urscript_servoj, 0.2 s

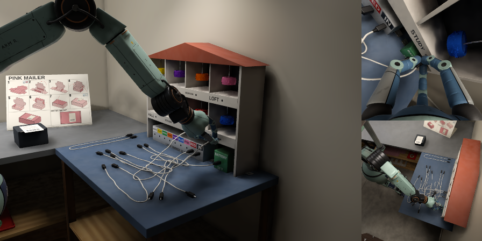R joints 21 47 89 -58 -24 103, 708 -192 129, 80 4 -60, 34 -85 40, 5, tips 0 -10 147, 6 3 146, -10 10 146. Torso joints 288. Base. Camera -17 -975 454, 58 78 -24, 80 -59 1
servoj([0.3609, 0.8148, 1.5457, -1.0076, -0.4147, 1.7942])
rq_move(246)
set_thumb([0.000, -0.010, 0.147])
set_index([0.006, 0.003, 0.146])
set_middle([-0.010, 0.010, 0.146])
set_torso([0.288])
set_base([0.000, 0.000, 0.0000])

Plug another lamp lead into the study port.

servoj([0.3591, 0.8255, 1.5225, -1.0284, -0.4068, 1.8183])
rq_move(255)
set_thumb([0.000, 0.001, 0.142])
set_index([0.004, 0.001, 0.145])
set_middle([0.002, -0.005, 0.137])
set_base([0.000, 0.000, 0.0003])
